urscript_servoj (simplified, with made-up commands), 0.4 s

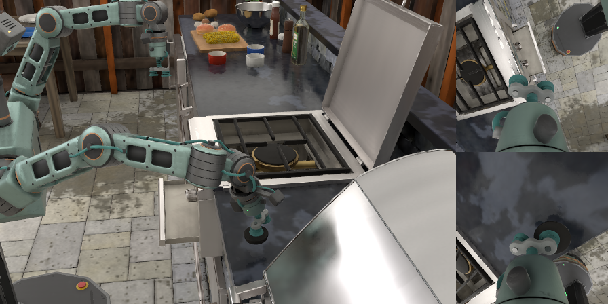R joints 128 24 -44 41 -64 -48 -118, 659 -565 984, 38 2 -93, -61 -75 -27, 0. L joints 156 -1 30 66 -3 -87 75, 531 33 1165, -1 -20 -98, -71 69 -13, 40. Torso joints 493. Camera 310 -1402 1682, 26 84 -48, 96 -30 0
right: servoj([2.2418, 0.4176, -0.7720, 0.7163, -1.1172, -0.8363, -2.0606])
right: rq_move(255)
left: servoj([2.7249, -0.0213, 0.5200, 1.1595, -0.0472, -1.5221, 1.3173])
left: rq_move(0)
set_torso([0.493])

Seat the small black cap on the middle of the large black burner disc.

right: servoj([2.2978, 0.2507, -0.7982, 0.9005, -1.1122, -0.5690, -2.0505])
left: servoj([2.7264, -0.0217, 0.5207, 1.1614, -0.0470, -1.5208, 1.3178])
